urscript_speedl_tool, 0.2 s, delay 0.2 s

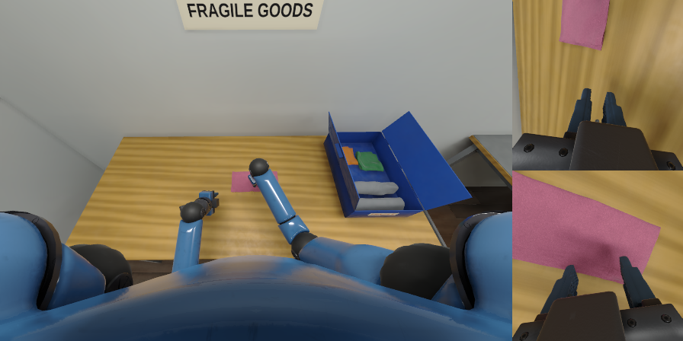R 19 764 415, 4 96 27, 86 -17 49, 60. L -193 747 319, 10 80 60, 0 60 -80, 20. Base. Head 0 58. Camera 830, 0 85 53, 100 0 0

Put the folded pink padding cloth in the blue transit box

speedl(in_tool([0.049, -0.013, 0.023, 0.18, -0.22, 0.53]), a=5) # right
rq_move(92) # right
speedl(in_tool([-0.068, 0.007, -0.020, -0.07, -0.10, -0.02]), a=5) # left
rq_move(202) # left
set_base([0.000, 0.000, 0.00])
set_head([0.00, 0.00])
